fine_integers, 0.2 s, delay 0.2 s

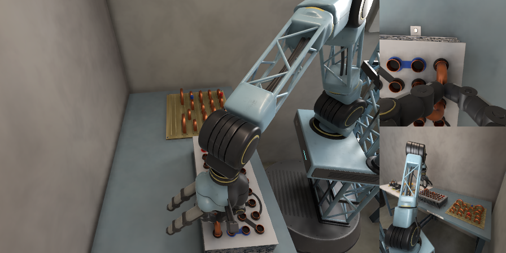R 507 551 142, 4 1 -100, 97 24 4, 0, tips 0 -10 174, 30 117 164, 0 9 178, -30 116 164. Base. Camera 501 828 694, 17 -73 -66, -98 -18 -5
50678,55074,14231,19201,24567,573,0,0,-972,17420,3034,11679,16362,0,903,17757,-3034,11614,16360,0,0,0

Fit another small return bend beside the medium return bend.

50877,54129,17229,19202,24568,540,3585,0,-3030,17592,3034,12387,15753,0,2799,17838,-3034,12427,15751,6,0,-1
